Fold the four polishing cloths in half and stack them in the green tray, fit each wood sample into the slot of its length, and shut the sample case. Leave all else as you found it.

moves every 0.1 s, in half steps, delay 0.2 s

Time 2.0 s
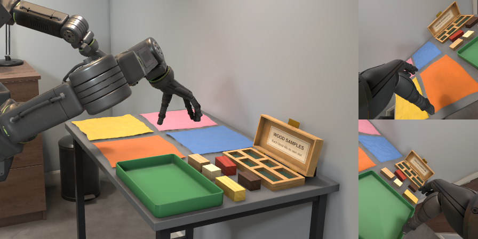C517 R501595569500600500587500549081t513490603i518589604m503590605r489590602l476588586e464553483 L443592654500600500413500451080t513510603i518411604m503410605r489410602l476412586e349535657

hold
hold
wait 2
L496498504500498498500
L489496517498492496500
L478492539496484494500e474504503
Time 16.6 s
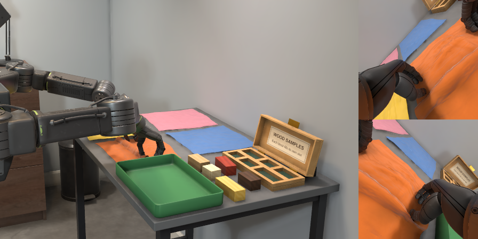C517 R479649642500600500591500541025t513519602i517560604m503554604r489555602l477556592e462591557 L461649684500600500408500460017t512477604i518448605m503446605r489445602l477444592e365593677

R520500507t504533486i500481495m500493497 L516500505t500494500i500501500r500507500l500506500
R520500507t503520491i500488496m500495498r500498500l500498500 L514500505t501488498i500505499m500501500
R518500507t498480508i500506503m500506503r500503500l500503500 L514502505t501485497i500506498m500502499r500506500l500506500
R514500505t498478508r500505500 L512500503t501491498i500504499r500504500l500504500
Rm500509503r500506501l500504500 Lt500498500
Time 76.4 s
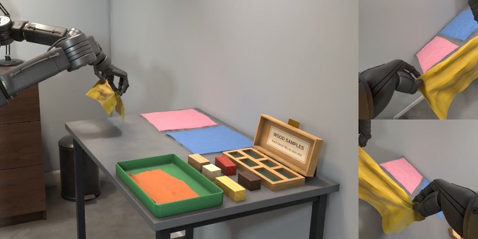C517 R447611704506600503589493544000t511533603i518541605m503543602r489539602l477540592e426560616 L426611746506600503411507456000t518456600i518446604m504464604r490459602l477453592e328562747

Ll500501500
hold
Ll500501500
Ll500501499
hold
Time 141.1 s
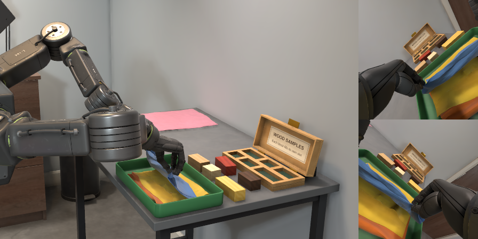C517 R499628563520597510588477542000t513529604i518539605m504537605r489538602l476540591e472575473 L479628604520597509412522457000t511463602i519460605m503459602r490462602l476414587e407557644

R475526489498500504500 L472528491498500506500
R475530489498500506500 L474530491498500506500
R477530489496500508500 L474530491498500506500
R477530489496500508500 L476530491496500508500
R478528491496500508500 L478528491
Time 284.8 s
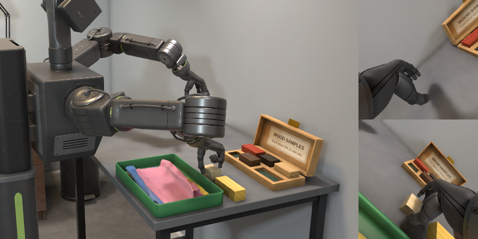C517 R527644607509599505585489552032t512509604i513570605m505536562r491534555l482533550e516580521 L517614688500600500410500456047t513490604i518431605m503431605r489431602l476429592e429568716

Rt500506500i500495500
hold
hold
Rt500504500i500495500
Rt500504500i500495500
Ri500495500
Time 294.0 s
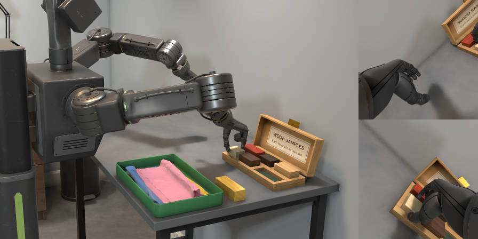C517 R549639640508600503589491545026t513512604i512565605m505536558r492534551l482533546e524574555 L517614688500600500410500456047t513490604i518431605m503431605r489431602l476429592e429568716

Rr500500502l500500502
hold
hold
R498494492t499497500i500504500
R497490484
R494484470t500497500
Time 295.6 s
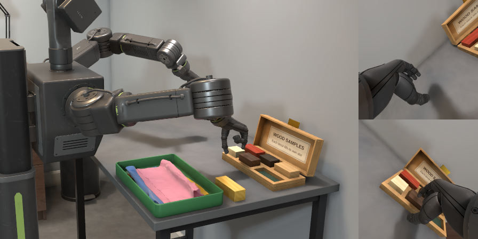C517 R546634619508600504589491546031t513509604i512569605m505536562r492534555l482533550e520573533 L517614688500600500410500456047t513490604i518431605m503431605r489431602l476429592e429568716

R486502413e458520414
R484502413
R484502413
R484500413
R484500415
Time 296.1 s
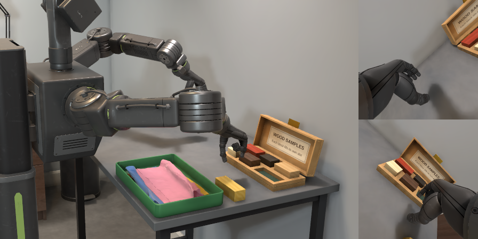C517 R543634603507600504588492546031t513509604i512569605m505536562r492534555l482533550e512576516 L517614688500600500410500456047t513490604i518431605m503431605r489431602l476429592e429568716

R484500415498500502500
R484504417
R488514427
R489526439
R492542462
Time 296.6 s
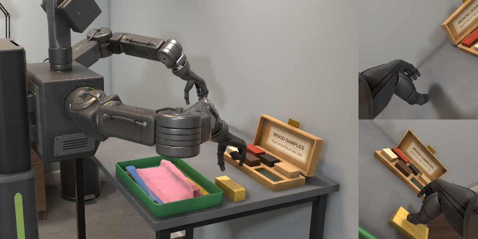C517 R540635586506600503588493546031t513509604i512569605m505536562r492534555l482533550e500584500 L517614688500600500410500456047t513490604i518431605m503431605r489431602l476429592e429568716

R495550480
R496546492
R498536498
R498522498
R498510500
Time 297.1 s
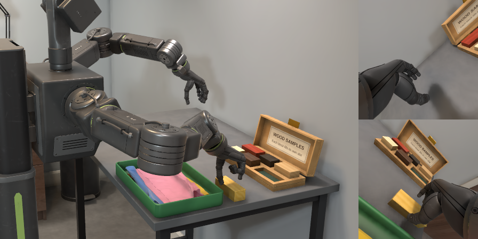C517 R539642578506600503588493546031t513509604i512569605m505536562r492534555l482533550e493589494 L517614688500600500410500456047t513490604i518431605m503431605r489431602l476429592e429568716

hold
hold
hold
Rt500504500i500497500
Rt500506500i500495500
hold
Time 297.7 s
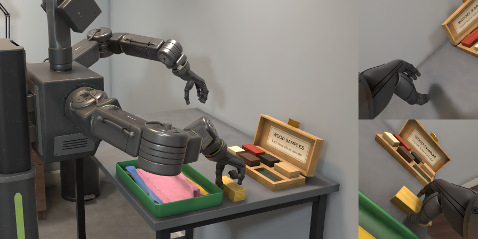C517 R539645578506600503588493546031t513509604i512569605m505536562r492534555l482533550e494589494 L517614688500600500410500456047t513490604i518431605m503431605r489431602l476429592e429568716

Rt500505500i500495500
Rt500504500i500495500
Rt500504500i500495500
Rt500499500i500499500
Rt500506499i501494499
Rt501512498i502487497m500500498r500500498l500500498
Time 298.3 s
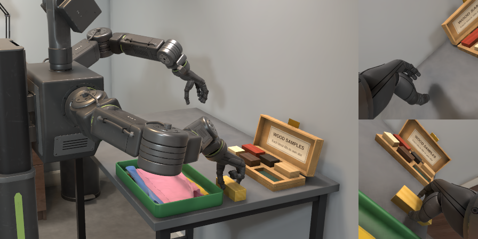C517 R539645578506600503588493546021t513516605i512562606m505536562r492534555l482533550e494589494 L517614688500600500410500456047t513490604i518431605m503431605r489431602l476429592e429568716

Rt501517496i502483496m500500497
Rr500500497l501500498
Rt501517496i502484496m500500497l501500498
Rm500500497r500500498
Rr500500498l500500498
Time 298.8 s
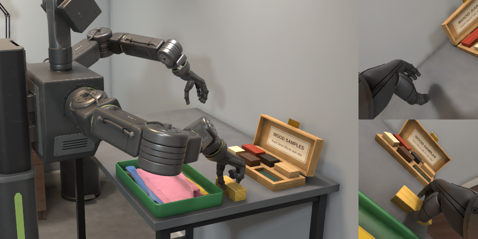C517 R539645578506600503588493546019t513517604i513560605m505536560r492534553l482533548e494589494 L517614688500600500410500456047t513490604i518431605m503431605r489431602l476429592e429568716

Rm500500497r500500498l500500498
hold
Rm500500497r500500498l500500498
hold
R498492500
R498482500m500501499r500501499l500501499
R500466502500500502500
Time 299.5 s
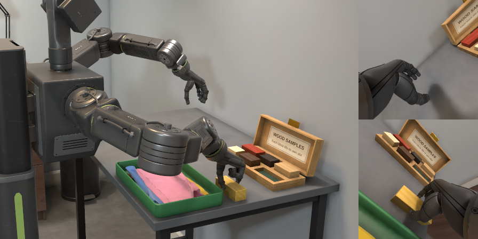C517 R539645578506600503588493546019t513517604i513561605m505536554r492533549l482533544e494589494 L517614688500600500410500456047t513490604i518431605m503431605r489431602l476429592e429568716

R502454504
R506446508498500504500
R515442513t502517496r499501499l500501499
R529454524
R544468534
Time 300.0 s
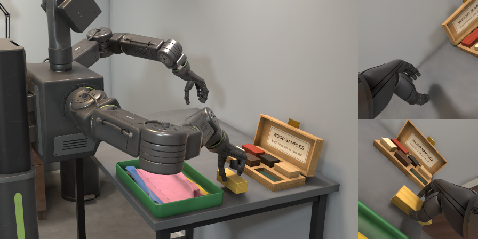C517 R540639579505600503589494546019t513517604i513560605m505537553r492534548l482534543e494588494 L517614688500600500410500456047t513490604i518431605m503431605r489431602l476429592e429568716

R554484545
R560492549500502500500
R563496551r500501499
R563498551
R563498551
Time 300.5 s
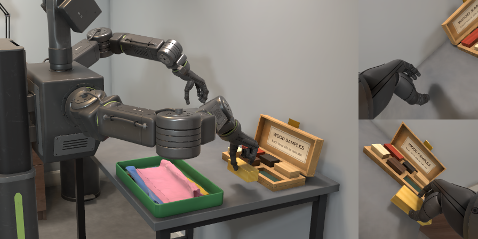C517 R549633586504600502589496546019t513517604i513561605m505537553r491535547l482535543e501583501 L517614688500600500410500456047t513490604i518431605m503431605r489431602l476429592e429568716

R563498551502502498500
R563498551e544474570
R564498549500502498500e541478568
R554506543500502498500
R540516532
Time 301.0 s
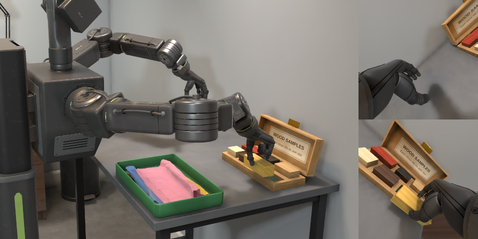C517 R562634595503600502589496545019t513517604i513561605m505537553r491536547l482535542e511579513 L517614688500600500410500456047t513490604i518431605m503431605r489431602l476429592e429568716

R525522519
R513524511
R506516504
hold
hold
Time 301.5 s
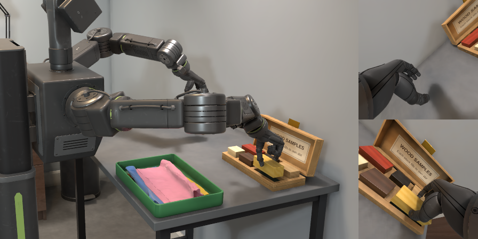C517 R569637601504600502590496544019t513517604i513561605m505537553r491536547l482535542e516577521 L517614688500600500410500456047t513490604i518431605m503431605r489431602l476429592e429568716

hold
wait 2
R498500498500500498500
R498500496500500496500t503517496
R498500496498498496500
R498500496498498496500
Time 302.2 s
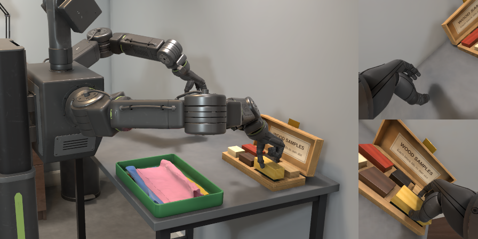C517 R569638601504600502590495544019t513517604i513561605m505537553r491536547l482535542e516578521 L517614688500600500410500456047t513490604i518431605m503431605r489431602l476429592e429568716

R498502498
R498504498500500498500
R498504498
R498504500
R498504500
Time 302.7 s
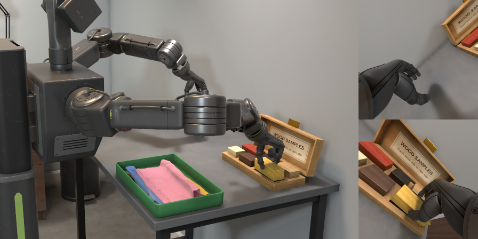C517 R569638600506600501589494545019t515517604i513560605m505537553r491536547l482535542e516578521 L517614688500600500410500456047t513490604i518431605m503431605r489431602l476429592e429568716

R498504500
R498506500t500516496
R498508500
R498510500
R498498500
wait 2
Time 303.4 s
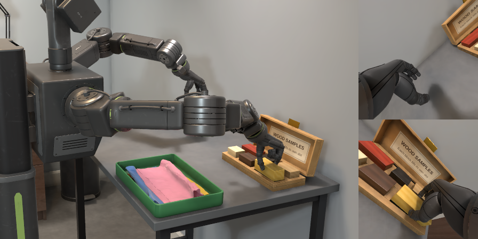C517 R569639600507600502589493545019t514518604i513561605m505537553r491536547l482535542e516579521 L516614688500600500410500456047t513490604i518431605m503431605r489431602l476429592e429568716

hold
hold
hold
R498498500500498500500
hold
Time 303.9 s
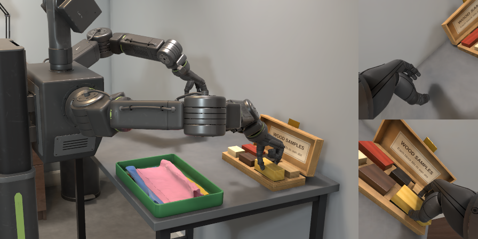C517 R569639600507600502589493545019t514517604i513561605m505537553r491536547l482535542e516579521 L517614688500600500410500456047t513490604i518431605m503431605r489431602l476429592e429568716

R498496498500496498500
R498496498500496498500
R498496498500496498500
R498498498500496500500
R496498500500496500500
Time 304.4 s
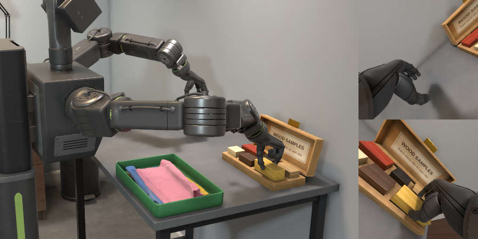C517 R569639600507600502588493546019t514517604i513561605m505537553r491536547l482535542e516579520 L517614688500600500410500456047t513490604i518431605m503431605r489431602l476429592e429568716

hold
hold
R498498500
hold
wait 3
R498500500
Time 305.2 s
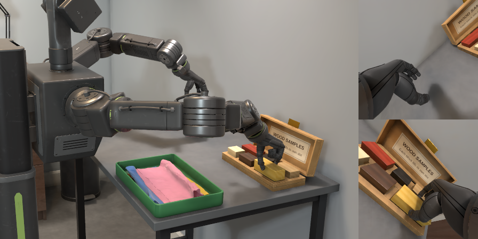C517 R569639600507600502587493548019t514517604i513561605m505537553r491536547l482535542e515579520 L517614688500600500410500456047t513490604i518431605m503431605r489431602l476429592e429568716

hold
R498502500
R498504500
R498504500
R498504500
R498504500
R498504500
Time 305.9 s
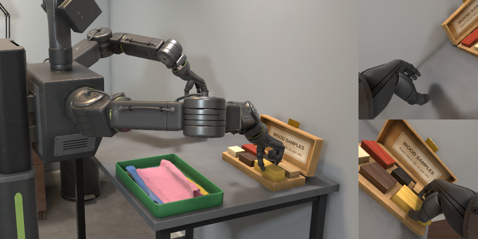C517 R569640600507600502587493548019t514517604i513561605m505537553r491536547l482535542e515579520 L517614688500600500410500456047t513490604i518431605m503431605r489431602l476429592e429568716

R498504500
R498504500t500516497i502483496
R498504500
R498504500
R498504500
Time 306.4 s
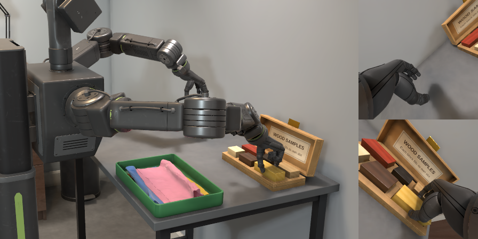C517 R569641600507600502587493548019t514517604i513560605m505537553r491536547l482535542e516580520 L517614688500600500410500456047t513490604i518431605m503431605r489431602l476429592e429568716

hold
R498504500
R498504500
hold
hold
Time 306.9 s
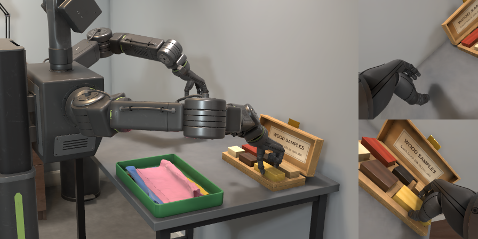C517 R569642600507600502587493548019t514517605i513560605m505537553r491536547l482535542e516580520 L517614688500600500410500456047t513490604i518431605m503431605r489431602l476429592e429568716

hold
Rt500509498i501492498
Rt501500500i500500501
Rt500499500i500501500
Rt500498500i500501500
Rt500498500i500502499
R496500500t500497500i500503500
Rt500497500
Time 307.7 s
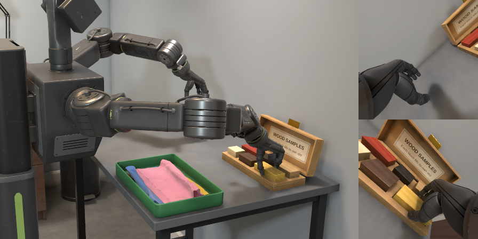C517 R569642600507600502587493548022t514515605i513562606m505537553r491536547l482535542e516580521 L517614688500600500410500456047t513490604i518431605m503431605r489431602l476429592e429568716

Rt500499500i500502500m500499503r500499502l500499501
Rt499500500m500499506r500498505l500498504
R498498498m500499506r500499504l500499503
Rm500500505
Rr500500502l500500501
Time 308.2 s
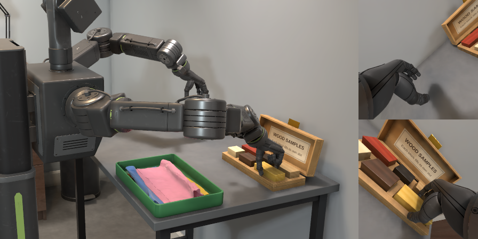C517 R569643600507600502587493548026t514512605i513565605m505536556r492535549l482534544e516580521 L517614688500600500410500456047t513490604i518431605m503431605r489431602l476429592e429568716

R498496500r500500503l500500501
R496492500m500500502r500499504
R496484500r500500502l500500501
R496474500r500500502l500500501
R498470500
R498468500l501500501
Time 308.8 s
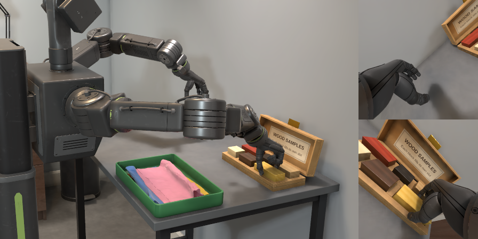C517 R569642599507600502587493548026t513513605i513565605m505536562r492534554l481534547e516580520 L517614688500600500410500456047t513490604i518431605m503431605r489431602l476429592e429568716

R498474500l501500501
R498482500
Rl500500501
Rl500500501
Rl500500501
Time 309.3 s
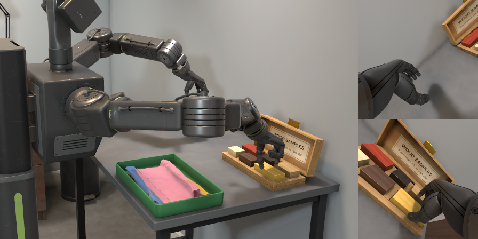C517 R569637599507600502587493548026t513513605i513565605m505536562r492534555l482534548e515579519 L517614688500600500410500456047t513490604i518431605m503431605r489431602l476429592e429568716

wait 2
R498492504t500506500i500495500l500499501
R499486510t500511500i500489500
R501474518500502502500t500505500i500496500
R505464524t500501500
R506454532500502504500t500503500i500497500
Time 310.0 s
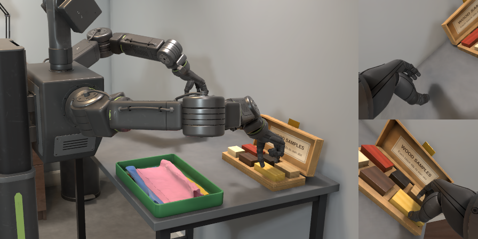C517 R569636600507600502587493548019t513517605i513561605m505536562r492534555l482533550e515578520 L517614688500600500410500456047t513490604i518431605m503431605r489431602l476429592e429568716

R508446536498502504500t500505499i500494499
R508440542498502506500t501511497i501488497m500500498r500500498l501501498
R508436544498504506500t500502500i500498500m500501500r500499500l501500500e513464551
R508436544t500503500i500497500r500500499e511464551
R510436545500504504500t499496502i499504502r500500501
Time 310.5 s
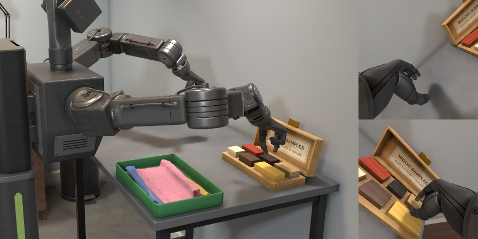C517 R571628606504600501588496547008t513524604i513553604m505536562r492534555l482533550e517574525 L517614688500600500410500456047t513490604i518431605m503431605r489431602l476429592e429568716

R512438545500502504500t500502500i500498500
R516442547500502504500t499498500i499502500
R522448549t500499500
R529454552500502502500
R535460554500500502500
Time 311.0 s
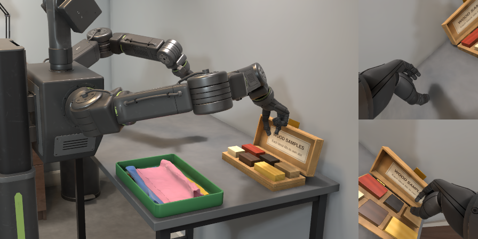C517 R573616614501600500589499545007t513526604i513552605m505537562r492534555l482533550e519568535 L517614688500600500410500456047t513490604i518431605m503431605r489431602l476429592e429568716

R537464556498500502500m500499500
R539468554
R543472552
R550482547500500500500
R554492541
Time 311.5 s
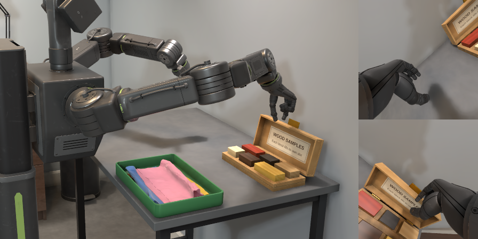C517 R580609625499600499589501545009t513524604i513554605m506537562r492534555l482533550e521566548 L517614688500600500410500456047t513490604i518431605m503431605r489431602l476429592e429568716

R552508533
R545522526
R529534516
R514542507
R502538500
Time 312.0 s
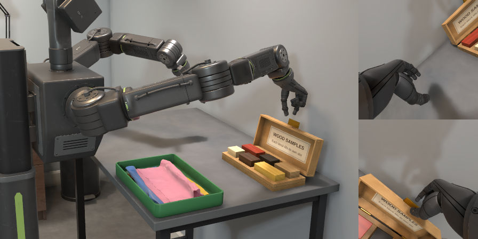C517 R590608632498600499589502545009t513524604i513554605m506536562r492534555l482533550e522568563 L517614688500600500410500456047t513490604i518431605m503431605r489431602l476429592e429568716

R498532498
hold
hold
hold
hold
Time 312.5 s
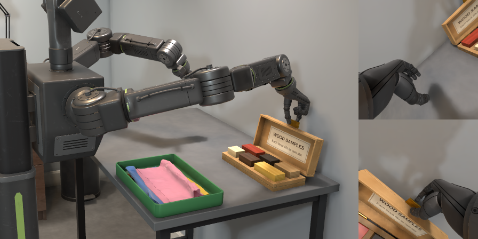C517 R592614633499600499589502545009t513524604i513554605m506536562r492534555l482533550e523572565 L517614688500600500410500456047t513490604i518431605m503431605r489431602l476429592e429568716

hold
R492498496
R488496493502500498500
R481494489502500496500
R473492485504500494500
R463490478504500492500
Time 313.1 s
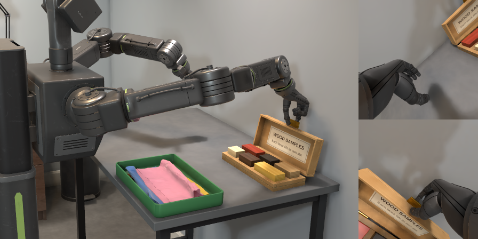C517 R591615633499600500589501545009t513524604i513554605m506536562r492534555l482533550e523572564 L517614688500600500410500456047t513490604i518431605m503431605r489431602l476429592e429568716

R455492476505500490500e495478442
R451492473507500488500
R449494475507500486500
R453496476507496486500
R457498480507494486500i500499500
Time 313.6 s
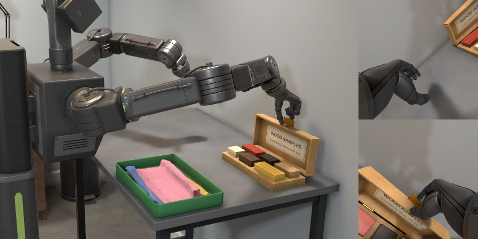C517 R586614630505600502589495545009t513524604i513555605m506536562r492534555l482533550e522568554 L517614688500600500410500456047t513490604i518431605m503431605r489431602l476429592e429568716

R461500482507490488500
R463502482509490488500
R463506482509488488500
R463506482509488488500
R465508482509488486500
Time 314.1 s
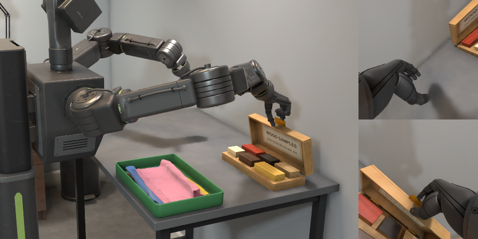C517 R577613626514599508586484548009t513524604i513555605m506536562r492534555l482533550e521567542 L517614688500600500410500456047t513490604i518431605m503431605r489431602l476429592e429568716

R465508482509490486500
R465510482509490486500
R465512484509490488500
R465514484509488488500
R467516484509488488500
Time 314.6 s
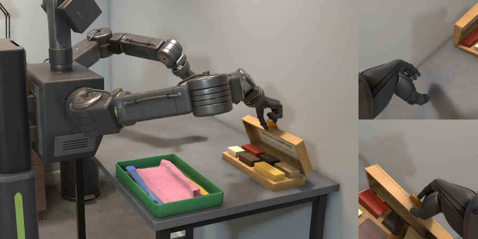C517 R572615623522597514581474552009t513524604i513554605m506536562r492534555l482533550e519570533 L517614688500600500410500456047t513490604i518431605m503431605r489431602l476429592e429568716

R467518484509488488500
R469518484509488488500
R471518484509490490500
R475516487509492490500e491516476
R479512489506494492500e493512482
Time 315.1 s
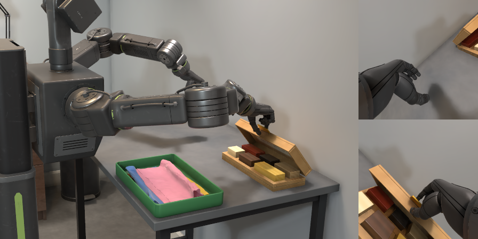C517 R566618620529593522574464557009t513524604i513554605m506536562r492534555l482533550e517574525 L517614688500600500410500456047t513490604i518431605m503431605r489431602l476429592e429568716

R484510493504494494500
hold
R494502498
hold
hold
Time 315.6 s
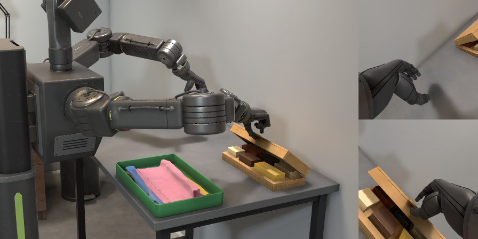C517 R563621619532591527570459558009t513524605i513554605m506536562r492534555l482533550e515577521 L517614688500600500410500456047t513490604i518431605m503431605r489431602l476429592e429568716

hold
R494502498502498498500t500495500i500506500
R490506497504496496500t500490500i500510500
R486510495506494494500t500491500
R486512495506492492500i500506500
R486514495506492492500
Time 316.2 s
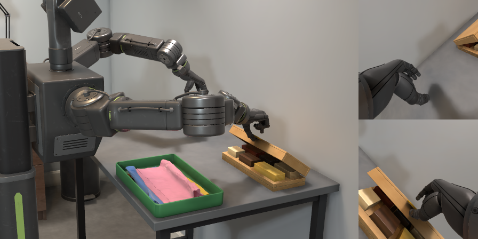C517 R562621618532591527569458559016t513519605i513559605m506536562r492534555l482533550e515578520 L517614688500600500410500456047t513490604i518431605m503431605r489431602l476429592e429568716

R486516495506492492500
R486516495506492492500
R486518495506492492500
R486518495506490492500
R484520497506490494500e493540484
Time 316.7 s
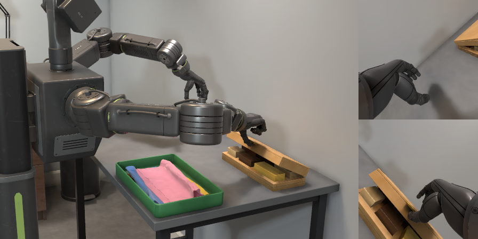C517 R560624618535588533564452560024t513513605i513565605m505536562r492534555l482533550e514582517 L517614688500600500410500456047t513490604i518431605m503431605r489431602l476429592e429568716

R482522497508490494500t500501500e489566481 Le502504500
R482526497508490494500e483588477
R484526495508492492500e477606479
R486528491506494492500e469618480
R486530493506496492500e463628488
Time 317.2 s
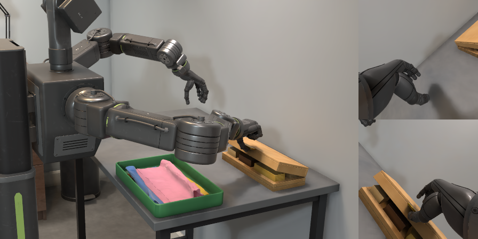C517 R557629618536584540557446562024t513514605i513565605m505536562r492534555l482533550e512591513 L517614688500600500410500456047t513490604i518431605m503431605r489431602l476429592e429568716

R489532487506498492500e452630490
R495528486506502494500e456606494
R499520484506502496500e464574494
R499514488504502496500t499501500e474550499
R496510494e480540501
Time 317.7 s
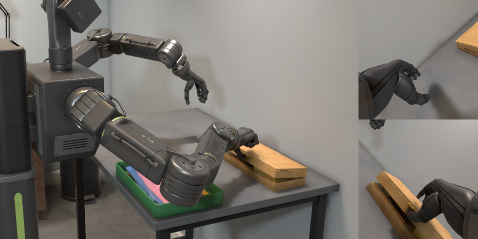C517 R555634617539581544553441561024t513514605i513565605m505536562r492534555l482533550e505613511 L517614688500600500410500456047t513490604i518431605m503431605r489431602l476429592e429568716

R496510498502500496500e484536505
R496510498e484534505
R496510500504500498500e484534505
R496510498e484532505
R496510498504502498500e484532507
